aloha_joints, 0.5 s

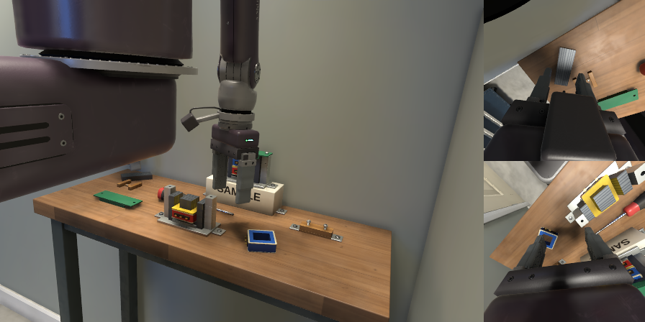R joints -9 38 28 103 0 11 39, 395 -138 100, -2 0 -100, 52 86 -1, 76. L joints 9 60 23 67 12 24 -58, 546 248 50, 11 -7 -99, -61 -79 -2, 50. Torso joints 845. Base. Camera -141 -394 323, 88 39 -27, 42 -90 7
[0.159, 1.054, 0.401, 1.168, 0.204, 0.422, -1.004, 0.53, -0.149, 0.666, 0.492, 1.803, 0.003, 0.198, 0.688, 0.81, 0.845, 0.000, 0.000, 0.000]

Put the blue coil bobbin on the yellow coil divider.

[0.159, 1.054, 0.401, 1.167, 0.203, 0.422, -1.003, 0.53, 0.017, 0.747, 0.489, 1.769, -0.077, 0.170, -0.147, 0.81, 0.845, 0.000, 0.000, 0.000]
